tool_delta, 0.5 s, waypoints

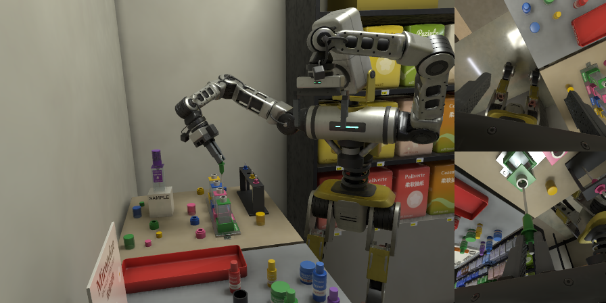R -39 307 1124, 51 84 -20, 36 0 93, 13. L 236 159 891, 0 100 0, -86 0 51, 110. Base. Camera 1395, -1 24 97, 100 5 0

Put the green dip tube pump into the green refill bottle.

R533500550500500500496 L501500500 B500500500
